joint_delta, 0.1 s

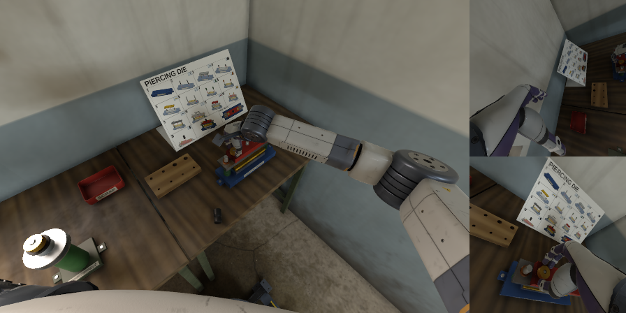R joints 68 13 -83 86 44 -60 42, 583 86 993, 2 1 -100, 81 58 2, 29, tips 15 24 124, 24 69 125, 6 68 125, -10 43 57, -22 41 51. L joints -1 86 58 103 92 -110 11, 358 515 1380, 0 0 -100, -100 0 0, 96, tips 15 12 123, 21 -106 124, 4 -106 125, -13 -107 122, -28 -104 102. Torso joints 812. Base. Head 9 51. Camera 125 12 1518, 63 10 -77, 16 -99 0

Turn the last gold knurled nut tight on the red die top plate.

R536517470444730619160502t500500500i500501500m500501500r500498507l501498506 L500500500499500500499500 B500500500
